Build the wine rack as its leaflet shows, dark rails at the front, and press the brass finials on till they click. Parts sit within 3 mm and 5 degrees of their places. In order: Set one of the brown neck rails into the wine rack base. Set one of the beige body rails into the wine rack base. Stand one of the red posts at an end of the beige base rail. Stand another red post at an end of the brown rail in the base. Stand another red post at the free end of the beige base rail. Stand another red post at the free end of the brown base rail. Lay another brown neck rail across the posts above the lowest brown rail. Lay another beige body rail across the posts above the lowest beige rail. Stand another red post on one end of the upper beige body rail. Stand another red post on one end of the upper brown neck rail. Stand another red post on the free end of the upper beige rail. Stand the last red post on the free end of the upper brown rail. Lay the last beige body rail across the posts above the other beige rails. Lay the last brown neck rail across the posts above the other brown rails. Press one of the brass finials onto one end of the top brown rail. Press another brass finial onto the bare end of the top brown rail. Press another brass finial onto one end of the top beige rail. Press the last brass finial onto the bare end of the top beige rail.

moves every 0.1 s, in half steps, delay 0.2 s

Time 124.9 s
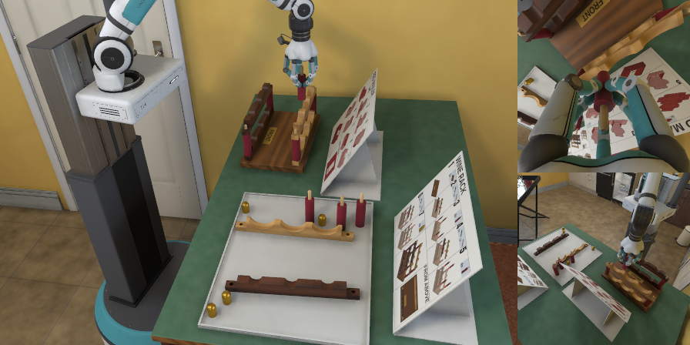C537 R527686631500600499597500475021t500482645i517494645m511515646r489515646l482494645e440572612

R524482603
R524484603
R526492604
R527504600
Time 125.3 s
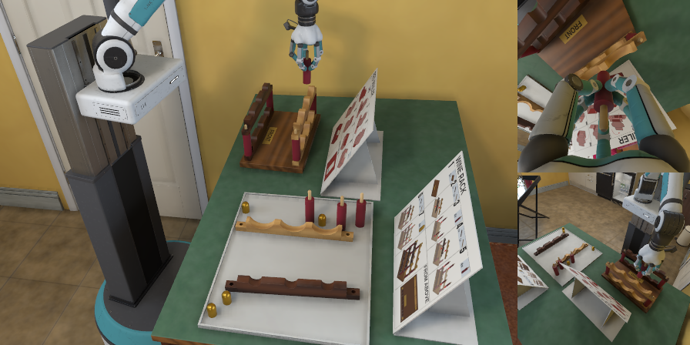C537 R533683654500600499597500475021t500482645i517494645m511515646r489515646l482494645e444579622

R522524589
R518542574
R509548545
R502542518
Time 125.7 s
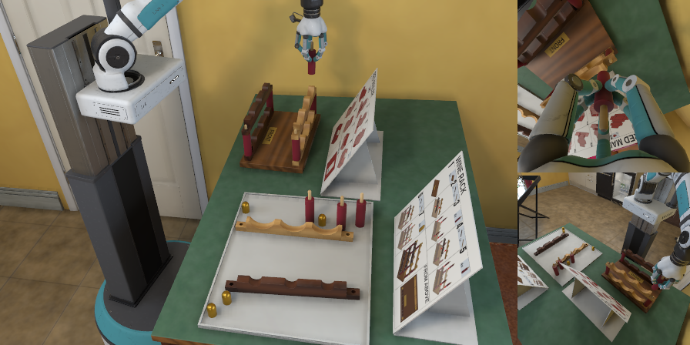C537 R539686675499600499597500475021t500482645i517494645m511515646r489515646l482494645e450591632

R498522502
hold
Ri463517465l540511465
hold
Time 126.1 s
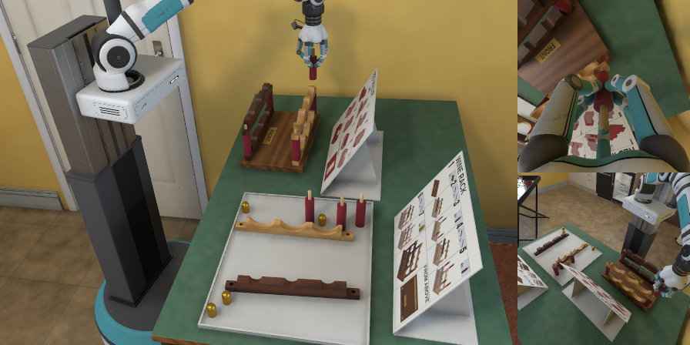C537 R541694680500600499597500475021t500482645i517494645m511515646r489515646l482494645e454599636

hold
hold
R496498496
R495498493
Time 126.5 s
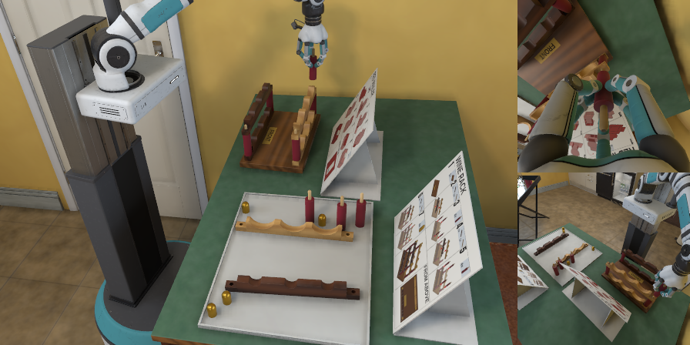C537 R541694679500600500597500475021t500482645i517494645m511515646r489515646l482494645e453599636

hold
R494496497
hold
hold
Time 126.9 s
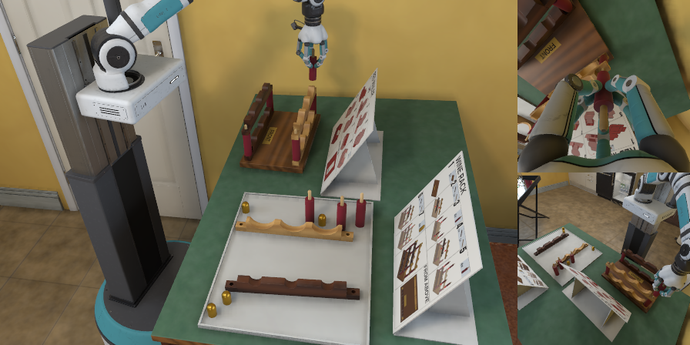C537 R540694679500600500597500475021t500482645i517494645m510515646r488515646l482494645e453598636

R496504500498500498500
R494512499499500494500
R494516499
R496512498m475467465r524465463l539512465
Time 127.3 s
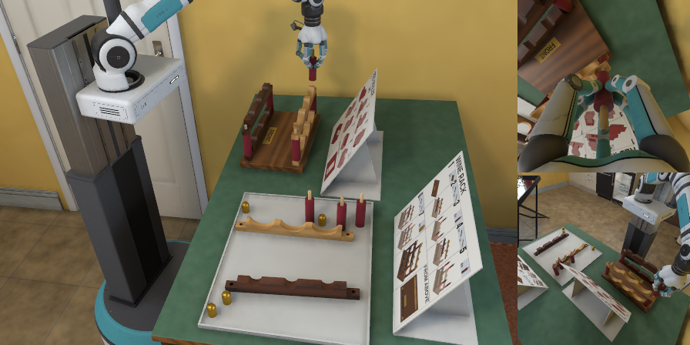C537 R540695679501600499597499475021t500482645i517494645m510515646r488515646l482494645e453598636

R496514498
R496516498
R496516498
R498514500
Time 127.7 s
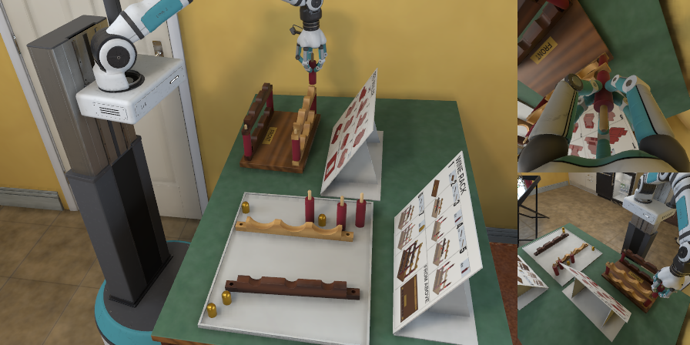C537 R540699679502600499597498475021t500482645i517494645m511515646r489515646l482494645e453598636

R498512500
R496512498
R496510498
R496510498
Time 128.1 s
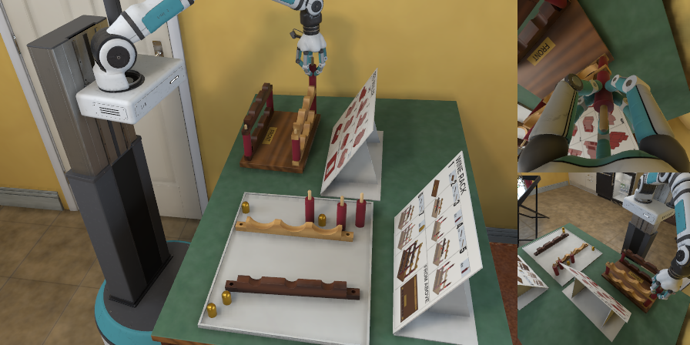C537 R540702679502600499597498475021t500482645i517494645m511515646r489515646l482494645e454600637

hold
R496500500
hold
Rm475467464l539513465
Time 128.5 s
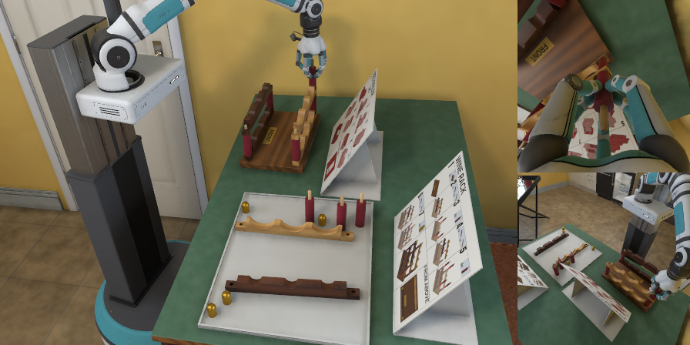C537 R540704679502600499597497475021t500482645i517494645m511515646r489515646l482494645e454601637

Rt500522485i469513475m479473475r520471474l532511475
Rt500508496i488505493m492490493r508489493l512504493
Rt500499500i500501500m499500500r500499500l500499500
Ri501500500m500501500r499500500
Rl500500499
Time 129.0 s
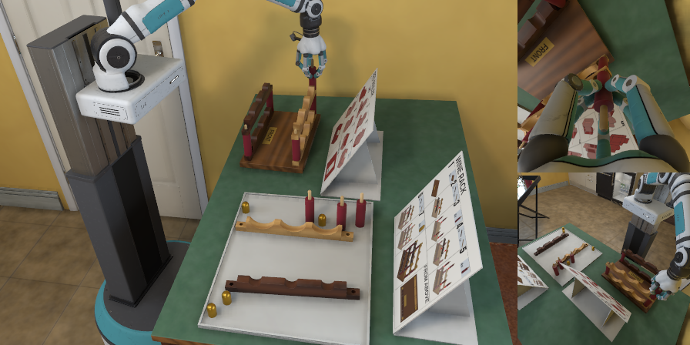C537 R540704679502600499597497475022t500481645i517494645m511516646r488516646l481494646e454601637

Rt500500499i500500499m500500499r500500499l500500499
Rt500498499i502500499m501501499r499501499l498499499
Rt500492500i508498500m505506499r496506499l493498500
Rt500490501i510497501m506508500r495508500l492497501
Rt500494501i507498501m505506501r497506500l494498501
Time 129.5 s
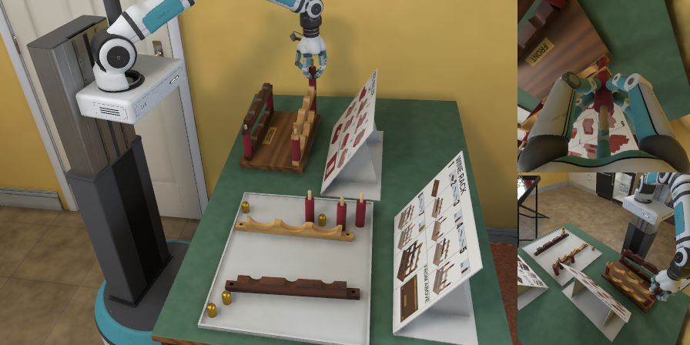C537 R540704679502600499597497475028t500479645i520493645m512518646r486518646l479493645e454601637

R498494498t500498501i503499501m502502501r499502501
R498478498
R496458498
R496430496
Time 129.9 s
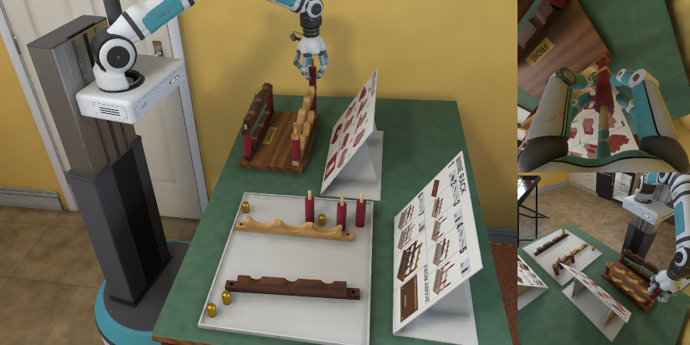C537 R540704679502600499597498475043t500471646i528491646m517524646r483524646l472491646e454601637

R498412486
R499414458498498500500
R500432430
R501464407500498500500
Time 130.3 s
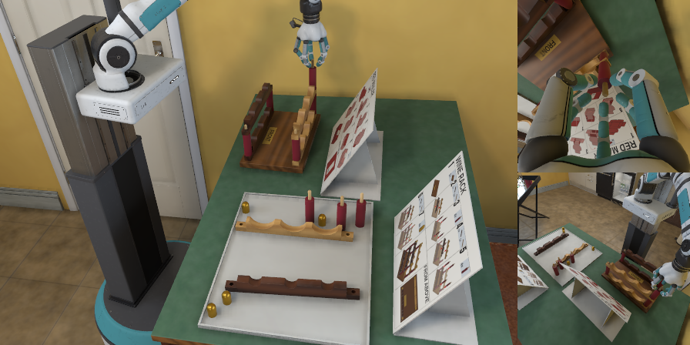C537 R540689677503600499597497475042t500471646i528491647m517524646r483524647l472491646e452594635

R502494396500496498500
R502512392498496498500
R502516394498496498500
R500518393498494498500
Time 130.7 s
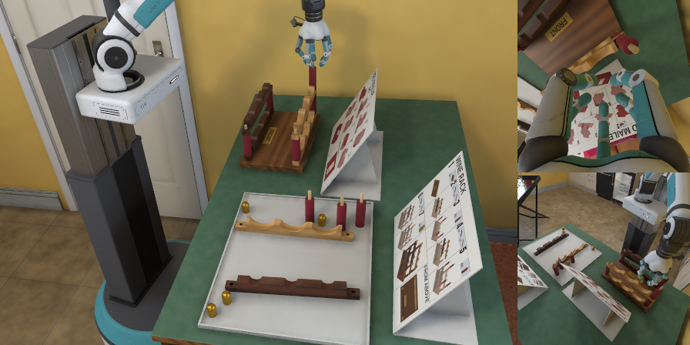C537 R541684656504600499597496478042t500471646i528491647m517524646r483524647l472491646e449585626

R500518393498494498500
R502518392498494498500
R502516392498494498500
R502516392498494498500
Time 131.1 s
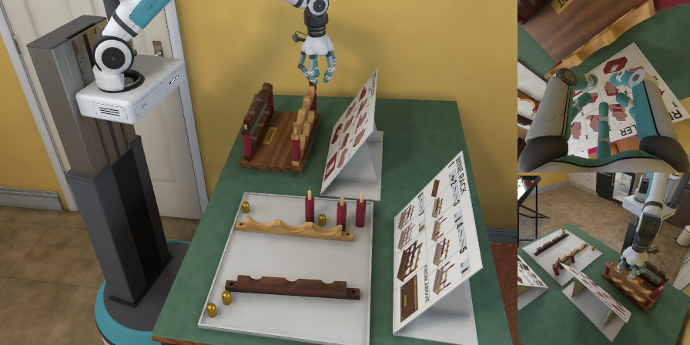C537 R542688633505600498598495482042t500471646i528491647m517524646r483524647l472491646e448581616

R502518394496494498500
R502518394496494498500
R500518393498494498500
R500518391498494498500
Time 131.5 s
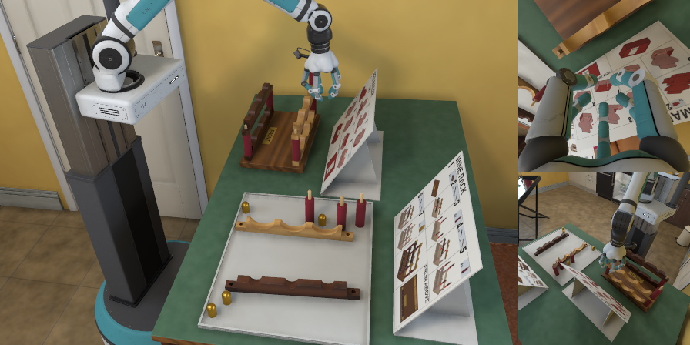C537 R543692610507600497599493487042t500471646i528491647m517524646r483524647l472491646e449580607

R502518392498494498500
R502518394498494498500
R502518394496494498500
R502518394496494496500
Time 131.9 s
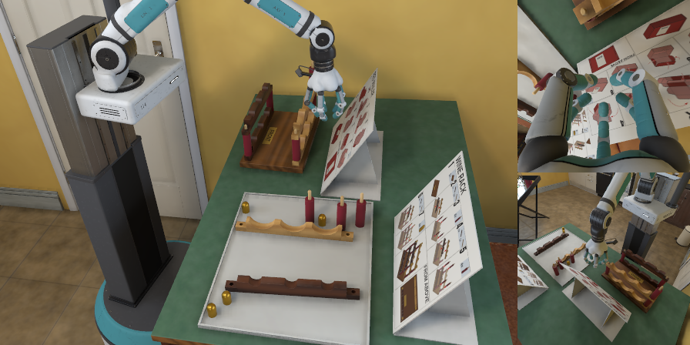C537 R544697587508600496599492491042t500471646i528491647m517524646r483524647l472491646e451582597

R502516394498494496500
R502518392498496498500
R502518392498496498500
R502518394498494498500
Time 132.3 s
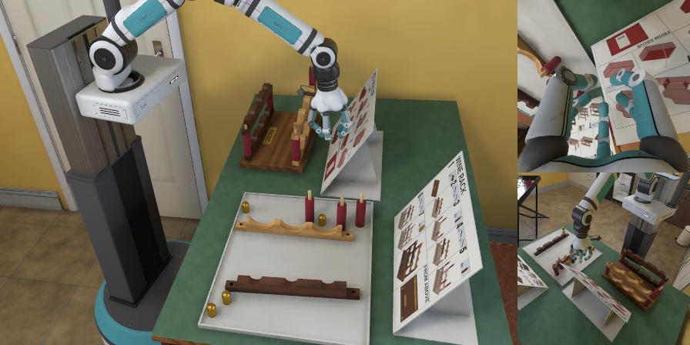C537 R545701564510599496599490496042t500471646i528491647m517524646r483524647l472491646e452586587

R500516393
R500520393496496498500
R502526396496496498500
R503538406
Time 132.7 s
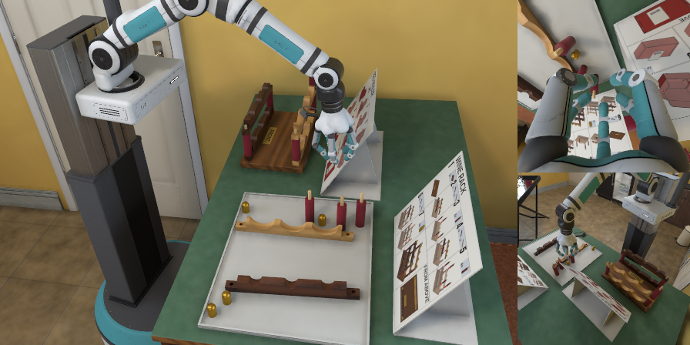C537 R546705541511599495599489499042t500471646i528491647m517524646r483524647l472491646e454593576

R501548422498498498500
R499550454
R498540482
R496522496
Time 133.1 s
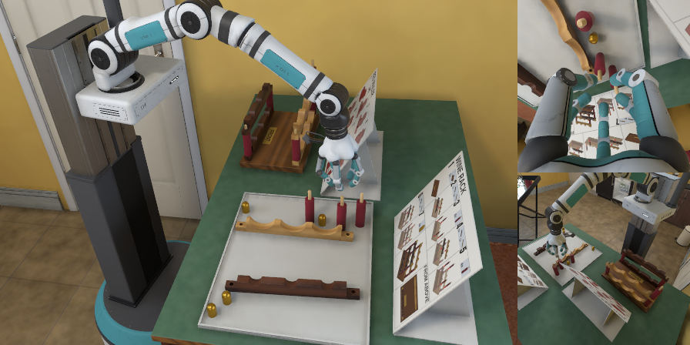C537 R547715522512599494599488502042t500471646i528491647m517524646r483524647l472491646e457605566

hold
R498498500500500500500
hold
hold
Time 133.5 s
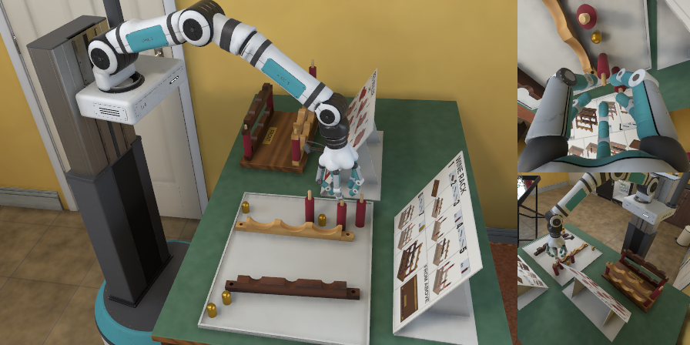C537 R547719521513599494599487502042t500471646i528491647m517524646r483524647l472491646e458609564

hold
hold
hold
R498498502
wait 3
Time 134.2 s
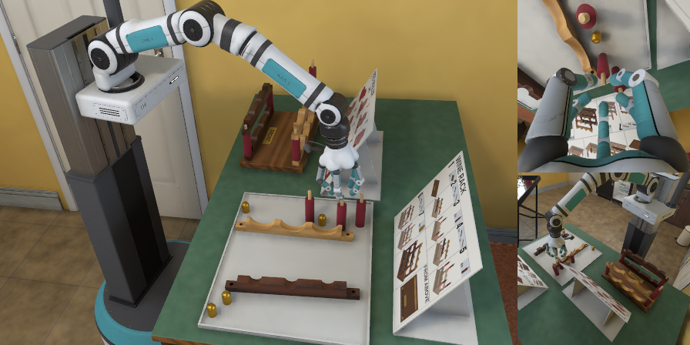C537 R547719521512599494599488502042t500471646i528491647m517524646r483524647l472491646e458609564

R496514500
R496534500
R498556500
R498566500
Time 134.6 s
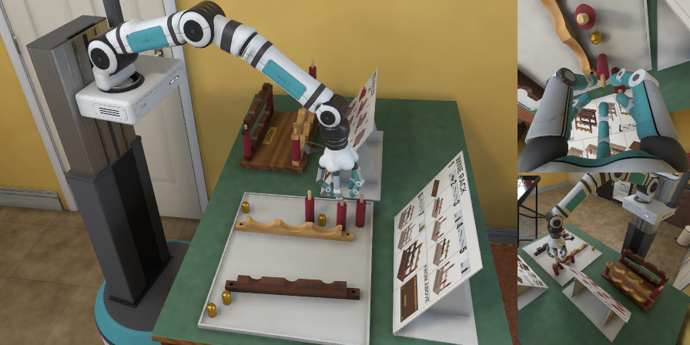C537 R547721521512599494599488502042t500471646i528491647m517524646r483524647l472491646e458610564

R498564502
R498550500
R496538500
R496528500
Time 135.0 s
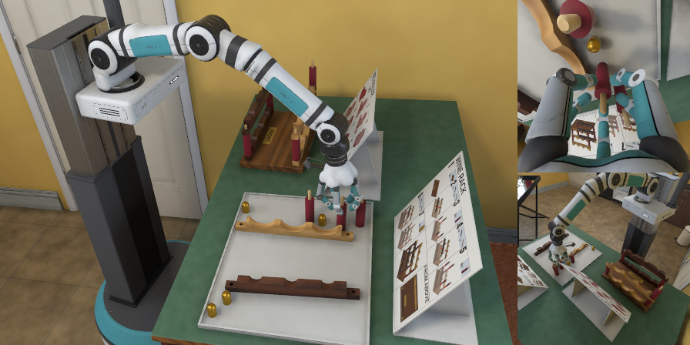C537 R547735521512599494599488502042t500471646i528491647m517524646r483524647l472491646e460619563

R496516500
hold
R498496500
hold
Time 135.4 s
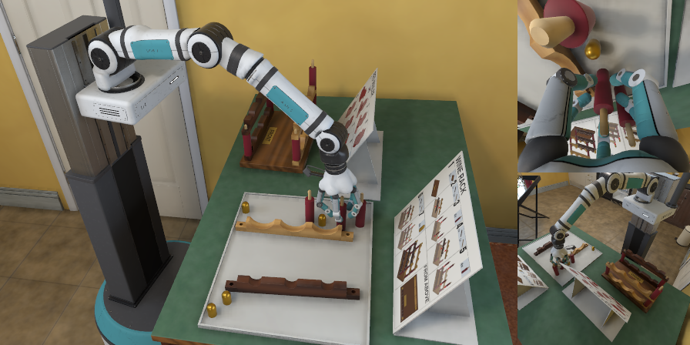C537 R547740521512599494599488502042t500471646i528491647m517524646r483524647l472491646e461624563

Rt500501500i499501500m499499500r501498500l501500500
Rt500504500i495502500m497496500r503496500l504501500
Rt500508500i492503500m495494500r505493500l507502500
Rt500510500i490503500m494492500r506491500l510503500
Rt500505500i495501500m497496500r503495500l510503500
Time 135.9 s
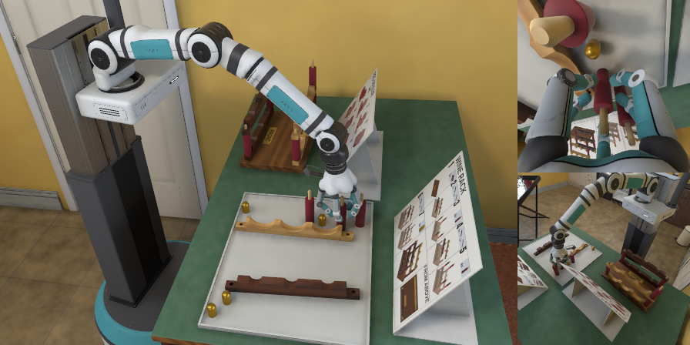C537 R547740521512599494599488502039t500472646i527492647m516522646r484522647l473491646e461624563

Ri495502500m497496500r502498499l505502500
Rt500506497i491503496m495493496r507491495l508503496
Rt500519489i474508482m484479483r517477482l524508483
R498496500t500528481i463512468m477469469r524467468l536512469
